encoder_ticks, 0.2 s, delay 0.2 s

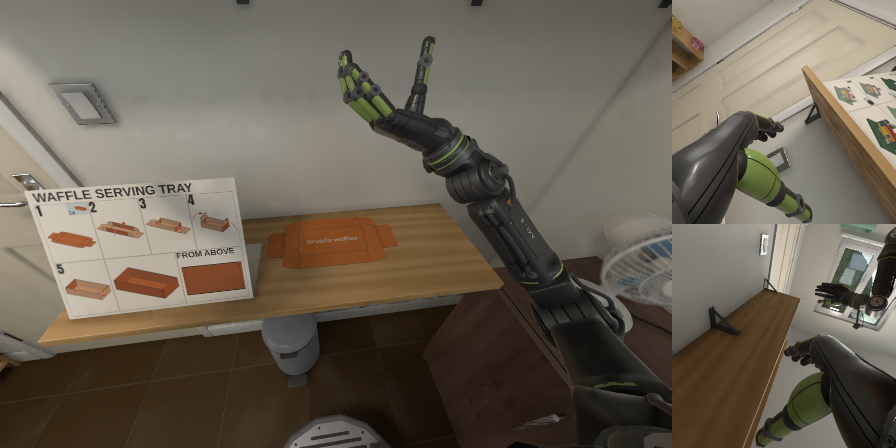R joints 46 42 -24 119 -33 13 -33, 476 -125 490, 43 18 89, -5 98 -18, 96, tips 15 -12 123, 21 106 124, 4 106 125, -13 107 122, -28 104 102. L joints 60 61 -7 140 16 -102 137, 419 379 510, 98 -12 17, -12 -99 0, 96, tips 15 12 123, 21 -106 124, 4 -106 125, -13 -107 122, -28 -104 102. Torso joints 409. Base. Head -7 42. Camera 105 -9 525, 74 -9 -67, -12 -99 0
2575,2524,1776,3397,1677,2195,1677,96,15,-12,123,21,106,124,4,106,125,-13,107,122,-28,104,102,2736,2743,1963,3640,2235,885,3609,96,15,12,123,21,-106,124,4,-106,125,-13,-107,122,-28,-104,102,409,0,0,2048,1969,2525

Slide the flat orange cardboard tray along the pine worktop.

2612,2544,1635,3394,2004,1872,2010,96,15,-12,123,21,106,124,4,106,125,-13,107,122,-28,104,102,2736,2743,1963,3640,2235,885,3609,96,15,12,123,21,-106,124,4,-106,125,-13,-107,122,-28,-104,102,410,0,0,2048,1969,2525
